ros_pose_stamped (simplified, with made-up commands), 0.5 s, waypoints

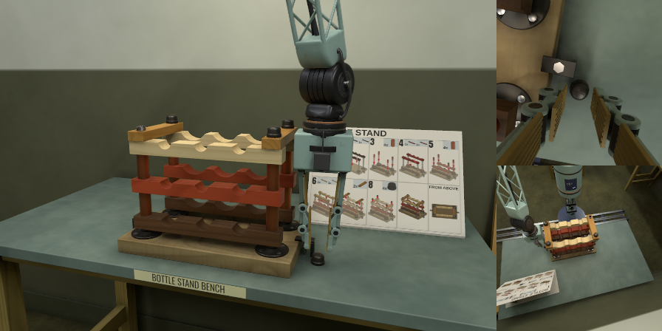R 716 -369 63, 0 0 -100, 7 -100 0, 36. Base. Camera -90 -447 412, 93 28 -23, 29 -96 0
pose: {position: {x: 0.7158, y: -0.3687, z: 0.0626}, orientation: {x: -0.999, y: -0.035, z: -0.001, w: 0.000}}
gripper: {position: 0.0364}
base: {forward: 0.0000, left: 0.0000, turn_left: 0.000}

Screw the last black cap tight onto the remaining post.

pose: {position: {x: 0.7160, y: -0.3688, z: 0.0270}, orientation: {x: -0.999, y: -0.035, z: -0.001, w: 0.000}}
base: {forward: 0.0000, left: 0.0002, turn_left: 0.000}
